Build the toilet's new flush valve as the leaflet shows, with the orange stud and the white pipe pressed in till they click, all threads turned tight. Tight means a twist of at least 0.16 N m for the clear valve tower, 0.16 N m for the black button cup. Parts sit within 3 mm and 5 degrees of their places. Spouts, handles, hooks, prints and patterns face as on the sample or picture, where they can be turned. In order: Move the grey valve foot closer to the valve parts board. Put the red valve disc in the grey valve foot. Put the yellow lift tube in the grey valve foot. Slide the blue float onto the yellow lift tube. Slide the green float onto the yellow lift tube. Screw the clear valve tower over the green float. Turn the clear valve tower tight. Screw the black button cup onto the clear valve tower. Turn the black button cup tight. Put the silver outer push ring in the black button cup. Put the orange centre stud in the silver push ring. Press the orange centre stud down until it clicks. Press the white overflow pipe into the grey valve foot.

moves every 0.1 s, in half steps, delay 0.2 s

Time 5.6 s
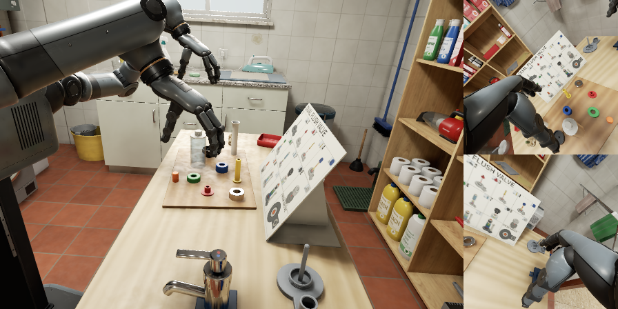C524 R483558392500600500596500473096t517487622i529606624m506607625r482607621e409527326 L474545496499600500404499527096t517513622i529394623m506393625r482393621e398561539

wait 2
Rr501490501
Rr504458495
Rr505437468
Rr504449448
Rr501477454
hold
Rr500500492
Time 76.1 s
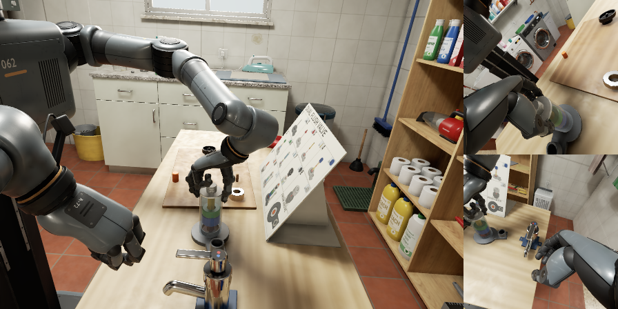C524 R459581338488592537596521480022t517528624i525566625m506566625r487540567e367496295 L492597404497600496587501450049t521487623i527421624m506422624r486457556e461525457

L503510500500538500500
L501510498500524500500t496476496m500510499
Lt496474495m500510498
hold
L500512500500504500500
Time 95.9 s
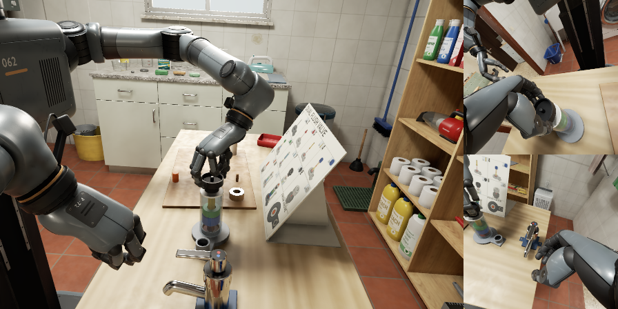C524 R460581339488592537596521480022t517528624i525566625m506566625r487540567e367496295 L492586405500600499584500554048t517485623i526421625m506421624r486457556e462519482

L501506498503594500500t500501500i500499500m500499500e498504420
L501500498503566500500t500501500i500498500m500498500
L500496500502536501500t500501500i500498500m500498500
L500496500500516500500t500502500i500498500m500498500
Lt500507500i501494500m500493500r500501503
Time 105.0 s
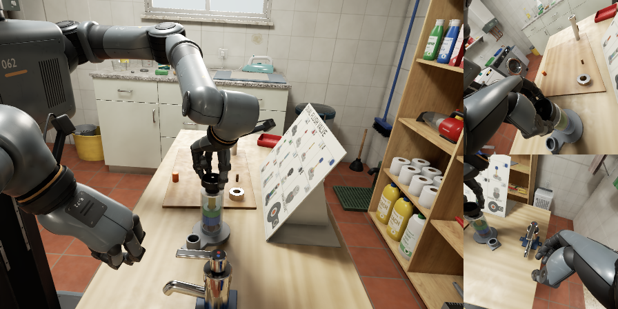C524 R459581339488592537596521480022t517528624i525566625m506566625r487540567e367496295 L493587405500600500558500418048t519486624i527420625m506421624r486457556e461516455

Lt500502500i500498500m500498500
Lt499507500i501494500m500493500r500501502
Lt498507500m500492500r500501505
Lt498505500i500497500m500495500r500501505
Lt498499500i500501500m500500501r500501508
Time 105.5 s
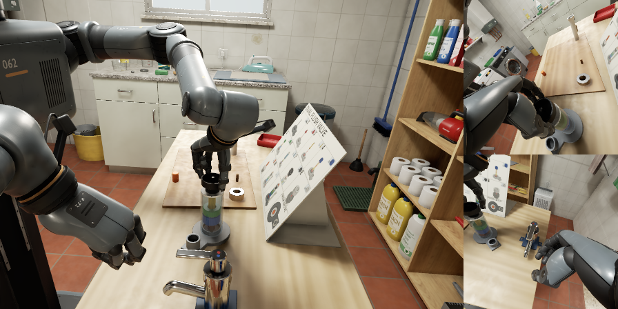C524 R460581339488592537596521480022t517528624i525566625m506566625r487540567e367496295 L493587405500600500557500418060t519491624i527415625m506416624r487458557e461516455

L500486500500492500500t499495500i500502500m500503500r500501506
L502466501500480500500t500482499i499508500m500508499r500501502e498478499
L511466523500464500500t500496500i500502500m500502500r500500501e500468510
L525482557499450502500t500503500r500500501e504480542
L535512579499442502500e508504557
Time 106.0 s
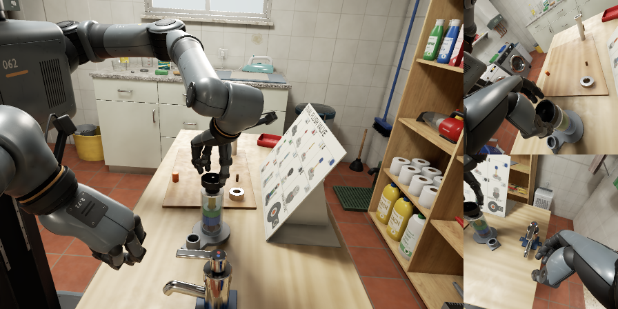C524 R460581339488592537596521480022t517528624i525566625m506566625r487540567e367496295 L493582405500600500565500424050t517484624i527418625m506418624r487460565e461514455

L537544585499438502500e508522557
L537562583499438502500e505534555
L535568579500438500500e506542551
L531572574500438500500e502542546
L531574571500438500500e499544536
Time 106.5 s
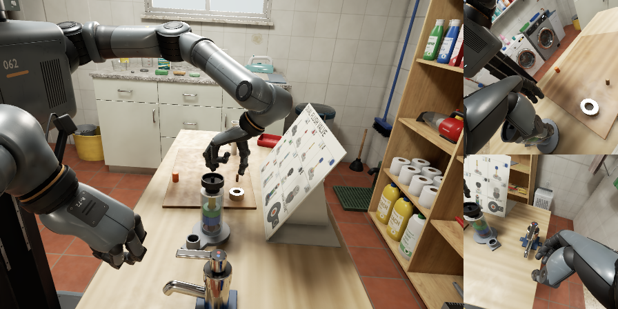C524 R460581339488592537596521480022t517528624i525566625m506566625r487540567e367496295 L503591426499600499596500471058t517490624i527416625m506416625r487460567e462516468

L526570563500440500500e497548535
L521560549500444500500e494540533
L514544535500454500500
L507530517498466499500
L503516507498480499500
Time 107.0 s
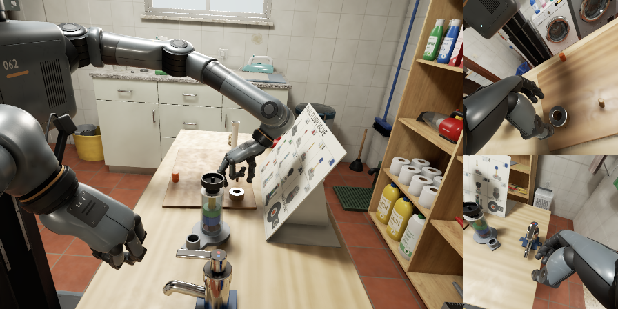C524 R460581339488592537596521480022t517528624i525566625m506566625r487540567e367497295 L510609443499600500596501527058t517490624i527416625m506416625r487460567e462528479

L500504503500490500500
hold
L500500500
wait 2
L498510503
L498522506500502500500
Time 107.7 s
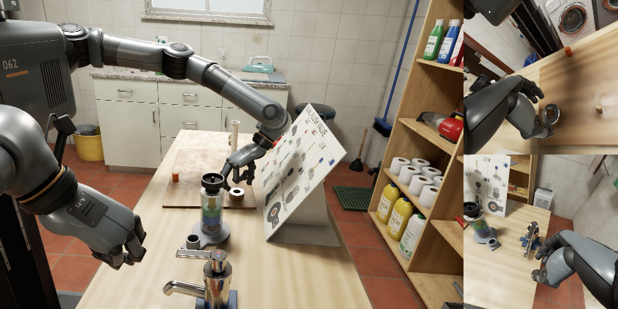C524 R460581339488592537596521480022t517528624i525566625m506566625r487540567e367496295 L510612444499600499592501540058t517490624i527416625m506416625r487460567e461530482

L498528506
L499528502500502500500t500497500i500503500m500503500
L499522502t500492500i499508500m500508500
L500514500t500498500i500501500m500501500
L502506501500502497500t500492499i500504500m500503499r500500499
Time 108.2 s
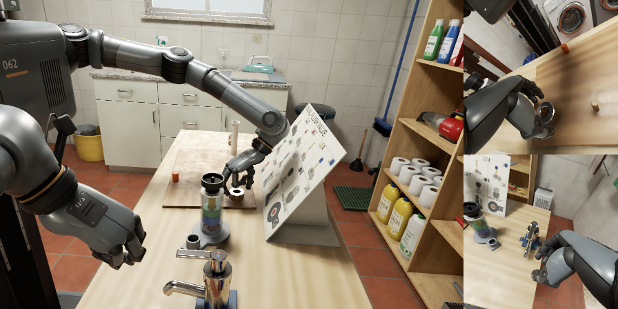C524 R460581339488592537596521480022t517528624i525566625m506566625r487540567e367496295 L510618445499600499592501539057t517490624i527417625m506416625r487460567e461534480

Lt500497500i500504500m500504500r500501500
L499500502500500500500t500496500r500500501
Lt500497500i500501500m500504500r500500501
L498498499i500502500m500501500
L498488499500502500500t501489498i500505499m500504499r500500497
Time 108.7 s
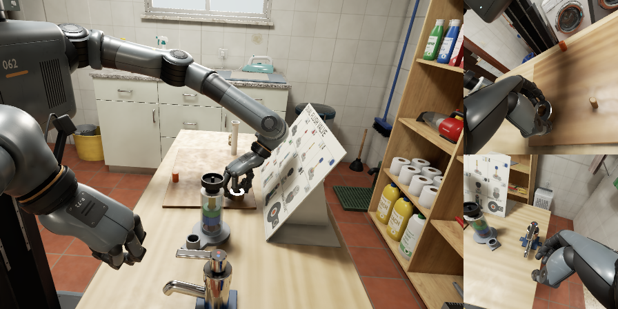C524 R460581339488592537596521480022t517528624i525566625m506566625r487540567e367496295 L510620445500600499592501538043t517483624i526424625m506424625r487460567e461535480

L501472498500504500500t501482497i499509499m500507498e502478504
L497448490500508500500t501481496i499510498m500508497r500500497e503462510
L491428481500510500500t501481496i499511498m500510497r500500497e503452517
L485416470500510500500t502481496i499512498r500500497e502448518
Re500502500 L480414459500510500500i499511498r500500497e501450508
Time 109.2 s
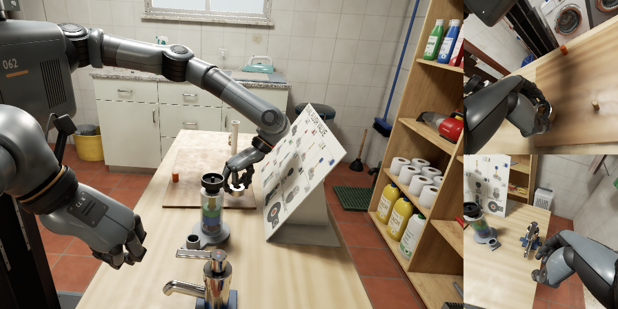C524 R460581339488592537596521480022t517528624i525566625m506566625r487540567e367496295 L510614445500600499594501535040t517480623i526424625m506425624r487460564e461530481

L479416451500512500500r500500497e499456502
L477420447499512502500e501460491
L475426443500510503500m500509498r500499497e501462481
L472426439500510500500e503462478
L470432435500510500500e500468476
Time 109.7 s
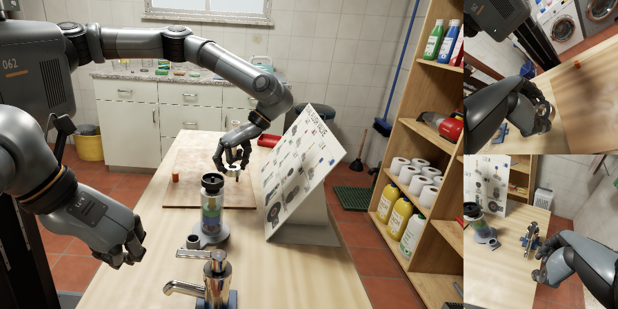C524 R460581339488592537596521480022t517528624i525566625m506566625r487540567e367496295 L504591433500600499597500525039t516481623i526425625m506425624r487460560e461517483

L469436434499510502500r500499499e500470468
L468448428499512502500
L469464426500512500500
L475494443500510500500
L483520461500508500500
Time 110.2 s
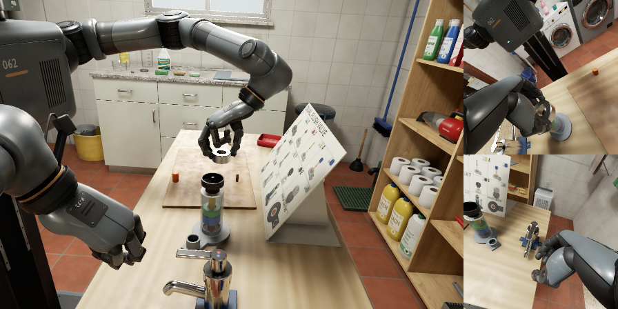C524 R460581339488592537596521480022t517528624i525566625m506566625r487540567e367496295 L496573415499600499599501515039t516481623i526425625m506425624r487458557e461508476

L493528483500506500500
L498522496500506500500
L499512502
L500504500500504500500
L500500500
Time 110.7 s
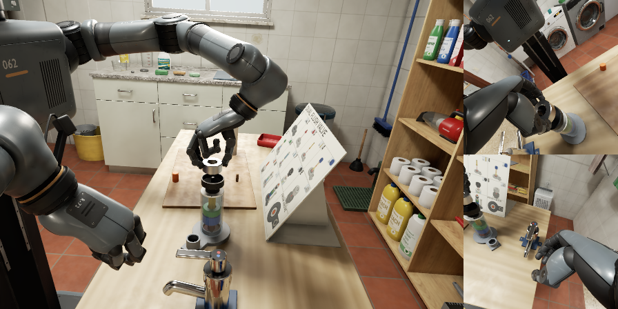C524 R460581339488592537596521480022t517528624i525566625m506566625r487540567e367496295 L492576406499600500600501507039t516481623i526425625m506425624r487458557e462511469

hold
hold
hold
L501506498e500498493
L502514497e501500488
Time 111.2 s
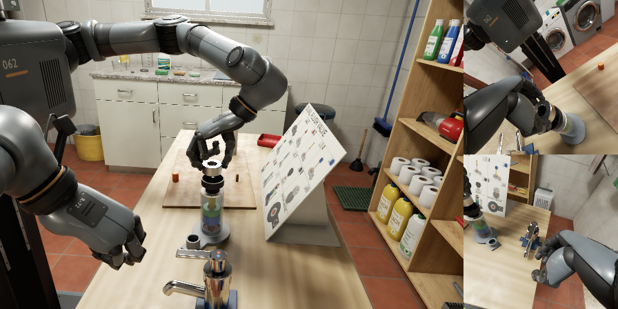C524 R460581339488592537596521480022t517528624i525566625m506566625r487540567e367496295 L492577406499600500600501505039t516481623i526425625m506425624r487458557e462511468

L502518497
L501520498t503485498i499508499m500507499r500499499
L500520500t501495500i500503500m500502500r500499500
L499516502t500501500i500499500m500499500r500501500
Li500499500m500499500r500501501
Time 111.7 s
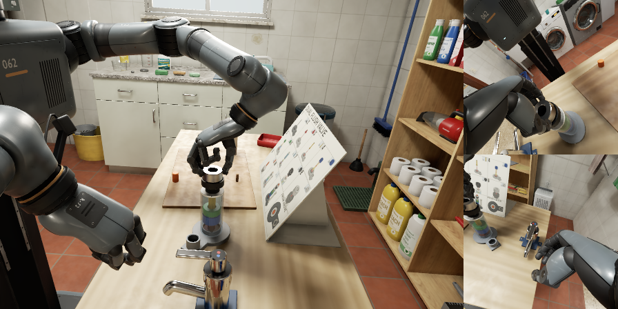C524 R460581339488592537596521480022t517528624i525566625m506566625r487540567e367496295 L493581405499600500600501505040t517481624i526425625m506425624r486457557e462513466

L500502500t499501500i500498500m500498500
Lt500502500i500498500m500497500
Lt500505500i500495500m500495500r500500501
Lr500501505
Li500498500r500501505
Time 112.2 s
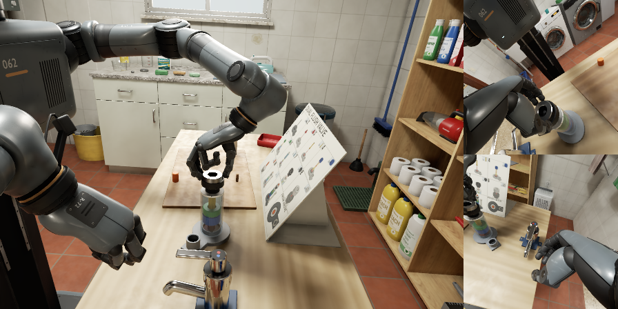C524 R460581339488592537596521480022t517528624i525566625m506566625r487540567e367496295 L493583405499600500600501505046t516484624i526422625m506422625r487458557e462514466

L499496502t500495500i500503500m500503500r500501508
L496486509i499509500m500510500
L489478519i499510500m500510500
L472488546t500496500i500505500m500505500
L459504571500498500500t500496500i500503500m500503500e490476586
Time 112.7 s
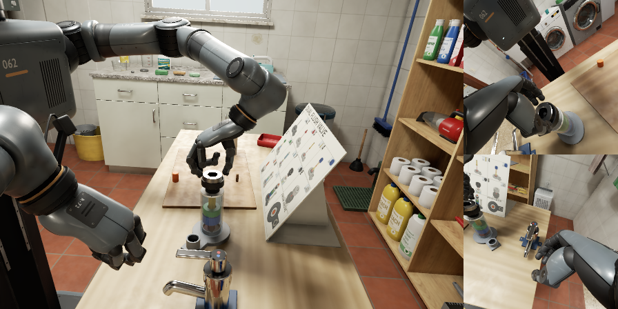C524 R460581339488592537596521480022t517528624i525566625m506566625r487540567e367496295 L492581406499600500600501506042t516483624i526424625m506425625r487460566e462513468

L453518587t500496500e484482594
L452524588t500499500i500502500e478490593
L452530584t501493499i500505499m500504499r500500499e473494586
L452534581500498503500t500498500i500501500m500500499r500501500e470494577
L452538581i500499500m500499500r500501500
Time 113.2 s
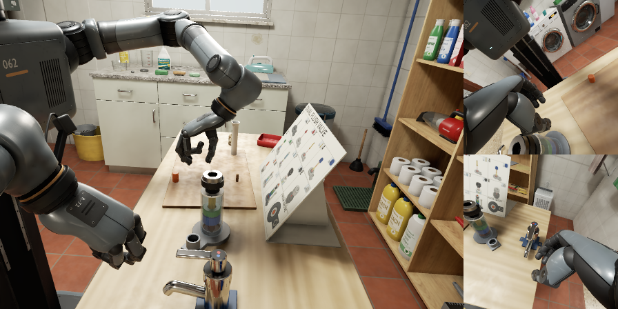C524 R460581339488592537596521480022t517528624i525566625m506566625r487540567e367496295 L481584427500600500600500507033t517479624i526429625m506430625r487460567e459508490

L455540581500498500500r500500501
L455542581t500501500
L456544579e461502558
L455550576e461502551
L460552570500498503500
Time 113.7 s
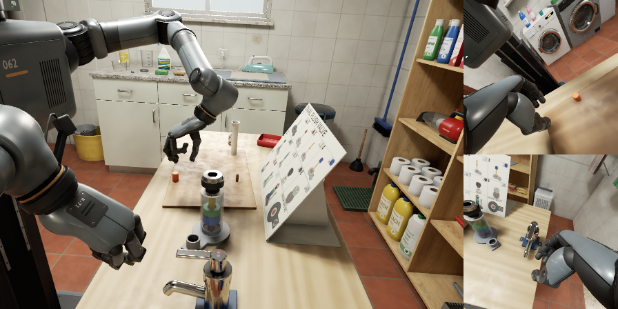C524 R460581339488592537596521480022t517528624i525566625m506566625r487540567e367496295 L468595449500600499600500508031t517477624i526429625m506429624r487460567e449508510

L469548554
L479542539500498500500
L488532524
L493522510
L499512502500498500500
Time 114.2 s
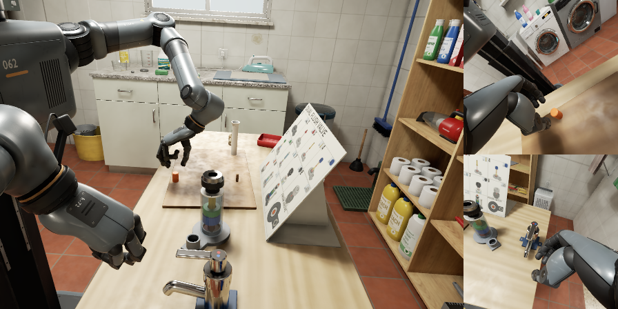C524 R460581339488592537596521480022t517528624i525566625m506566625r487540567e367497295 L459608464499600499599501510031t517477624i526429625m506429624r487460567e441511521

L500504500
L500500500500498500500
hold
hold
L499510504
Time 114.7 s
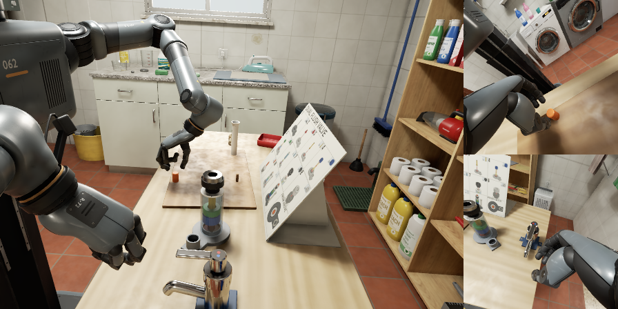C524 R460581339488592537596521480022t517528624i525566625m506566625r487540567e367497295 L459610465499600499599501511031t517477624i526429625m506429624r487460567e440512522

L500520507500502500500
L500526507
L500526503500502500500t500497500i500503500m500503500
L500522500t500491500i499508500m500508500e507504493
L500514500t500497500i500501500m500501500r500500499
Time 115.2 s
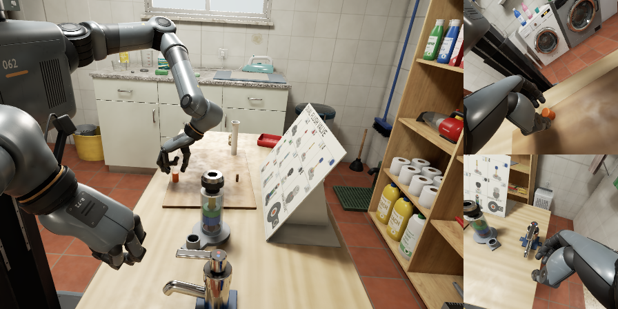C524 R460581339488592537596521480022t517528624i525566625m506566625r487540567e367497295 L459614466499600499599501510031t517477624i526429625m506429624r487460567e441514521

L500506500t501492498i500504499m500503499r500500498
Lt500498500i500504500m500504500r500500499
Lt500497500m500504500
Lt500504501i500499501m500504501r500500501
L500498500t500497499i500501499m500500499
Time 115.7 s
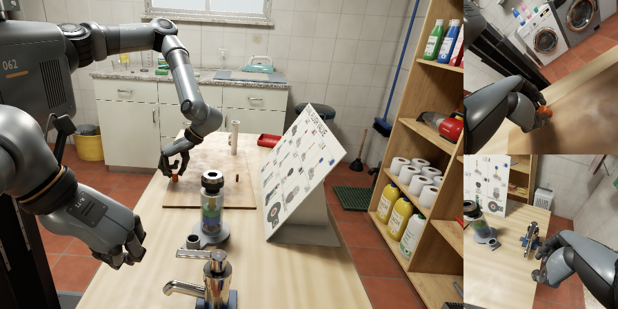C524 R460581339488592537596521480022t517528624i525566625m506566625r487540567e367497295 L459617466499600499599501510017t517469623i525436625m506436624r487460566e442515520

L500486500501498498500t501493498i500503499m500502499r500500498
L502472497501494498500t501490497i500506498m500504498r500500497
L508448486500490500500t501491498
L514430470499488502500t501490497i499507498m500505498r500500497
L525424451500486500500t501488497i499507498m500506498r500500497e506470487
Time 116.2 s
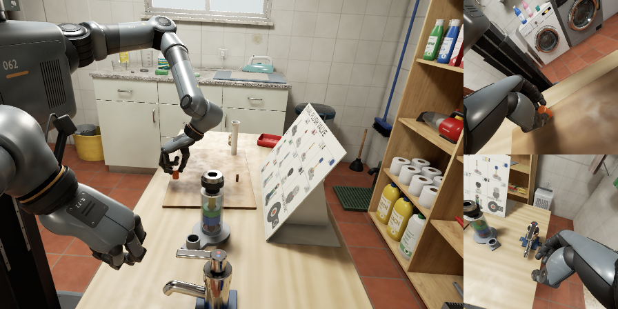C524 R460581339488592537596521480022t517528624i525566625m506566625r487540567e367497295 L459613466499600499599501513014t517468623i525437624m506438624r487460564e441514521

L533428440500484500500t501486496i499508498e519470474
L538432433500484500500t501485496i499509498m500507498r500500497e525482469
L538436429499486502500t502484495i499510497m500508497e528486464
L539440427499486502500t502483495r500499497
L541444426500484500500t502483494
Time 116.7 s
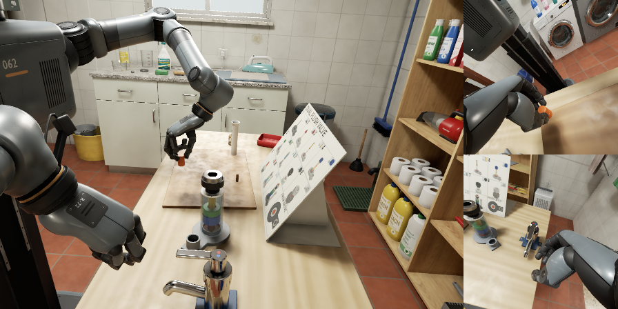C524 R460581339488592537596521480022t517528624i525566625m506566625r487540567e367496295 L467593451500600499596501527013t517467623i525438625m506439624r487460560e443507517

L540448423500484500500r500499498
L541450421500484500500e529488445
L544452421500484500500e528486439
L545456419498486499500r500499499e527492438
L545462419498486499500e526498435
